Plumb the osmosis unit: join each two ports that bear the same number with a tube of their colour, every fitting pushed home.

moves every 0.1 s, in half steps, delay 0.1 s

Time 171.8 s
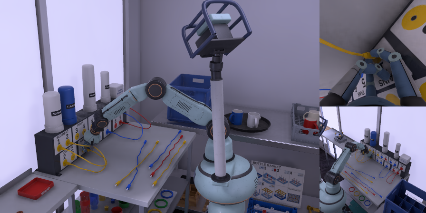C520 R398721664457585529417450524019t500528603i512495643m489495643e498621639

R490502500525500492500
R490502498529500490500
R490502500529500490500
R492502499529500491500
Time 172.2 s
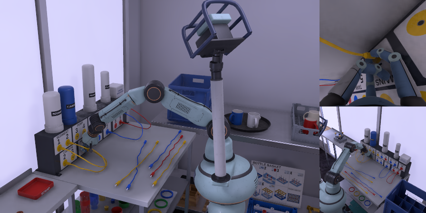C520 R397721664463582543414452516019t500528603i512495643m489495643e496624636

R494502499527500492500
R496500501506500499500
R497500505485500506500
R497498507473500510500
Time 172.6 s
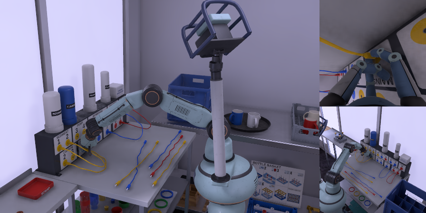C520 R397721663465579551412454511019t500528603i512496643m489495643e494628632

R499500506471500510500
R499500506471500510500
R499500506471500510500
R497498505481500507500
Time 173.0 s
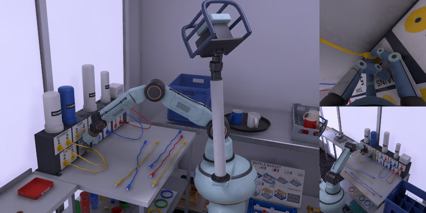C520 R397721664459585534416451522019t500528603i512496643m489496643e496623637

hold
hold
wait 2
Ri501504500m499504500
Rt500500499i510506499m490506499
